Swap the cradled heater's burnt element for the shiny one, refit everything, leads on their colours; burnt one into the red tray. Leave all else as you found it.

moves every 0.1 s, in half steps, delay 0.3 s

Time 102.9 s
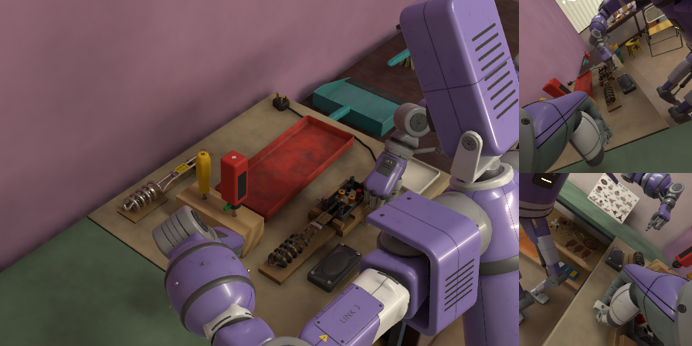C540 R574766534500600500437500423005t515532625i516559626m506545563r490542556e655696572 L490736457500600500451500413000t521456580i517454624m506456575r490460566e512693375

Rm500499507r500499505
Rt500502501i500499501m500500506r500499505
Rt500504501
Ri500497501
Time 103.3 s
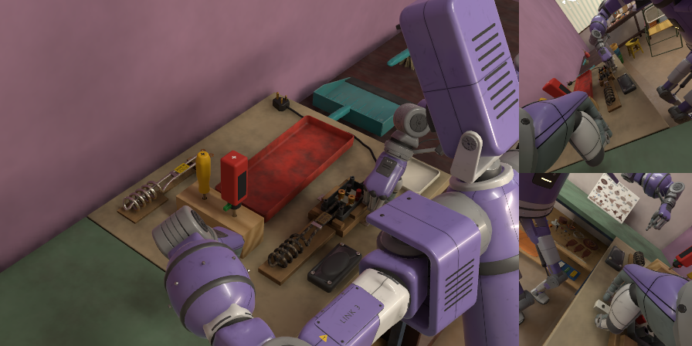C540 R574766534500600500437500423017t515524624i515569625m506544568r490541561e655696572 L490736457500600500451500413000t521456580i517454624m506456575r490460566e512693375

R500498500t500502500
R501480502t500507498i501492498m500500499r500500498
R501460502t501512497i502487497m500500497r500500497
R500450500t499500500i500499500m500500501r500501500
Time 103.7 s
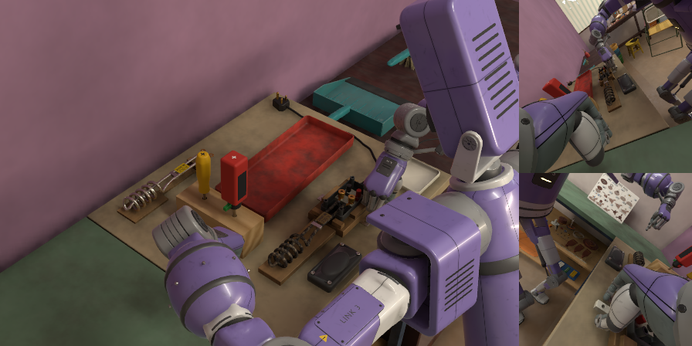C540 R574766534500600500437500423016t515526625i515570626m506543574r490540566e655696572 L490736457500600500451500413000t521456580i517454624m506456575r490460566e512693375

R499452498t499496501m500500501r500500501
R500470500m500500502r500500502
Rt500497501
hold
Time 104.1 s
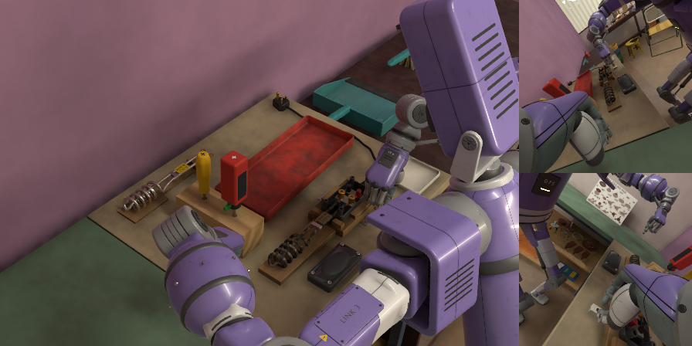C540 R575758534500600500436500423002t516534623i516560624m506543572r490540564e657694572 L490736457500600500451500413000t521456580i517454624m506456575r490460566e512693375

hold
R492488503500504500500t501501500i500499500
R481476508500508500500t500502500
R458480517500520500500e473480507
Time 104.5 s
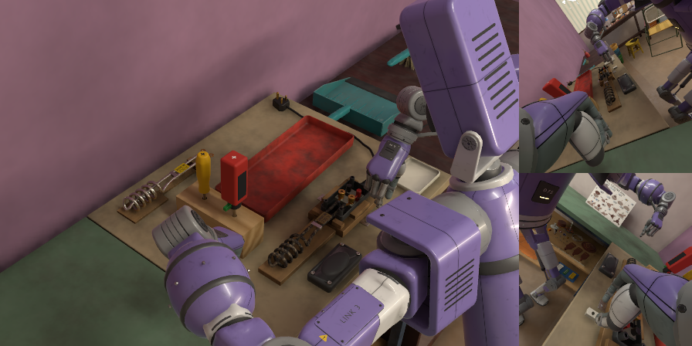C540 R575755534500600500436500423012t515527624i515566625m506543574r490540566e658693572 L490736457500600500451500413000t521456580i517454624m506456575r490460566e512693375

R437492524500532500500t500501500e455480509
R427498528500538500500e450480508
R429500527500536500500
R438498523501530502500
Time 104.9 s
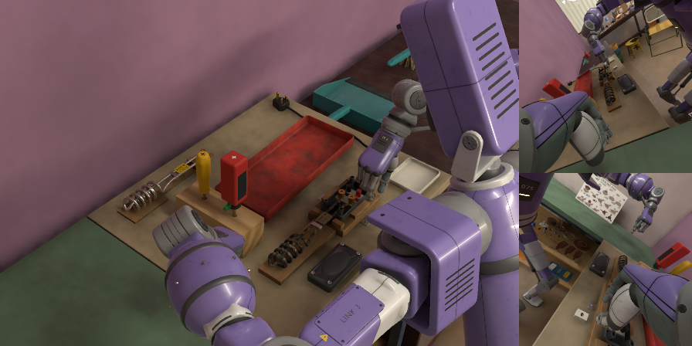C540 R568751536500600500428500430010t515529625i515565625m506543574r490540566e655690572 L491736457500600500451500413000t521456580i517454624m506456575r490460566e513693375

R454498517501522502500
R478498510501512502500
hold
R500500500
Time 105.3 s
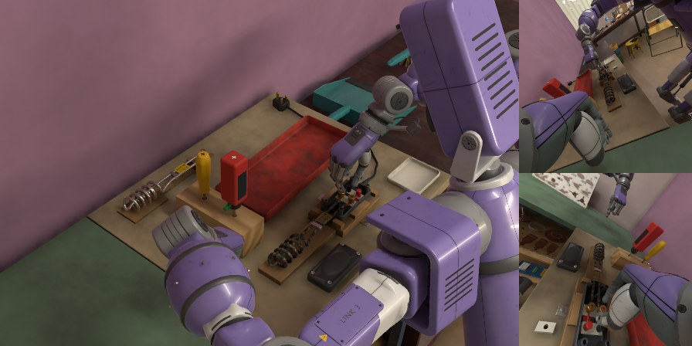C540 R554751541501600500414500449010t515529624i515565625m506543574r490540566e644687573 L490736457500600500451500413000t521456580i517454624m506456575r490460566e512693375

R502500499500500500500
R500502500
R500512500
R502522499
R502526499
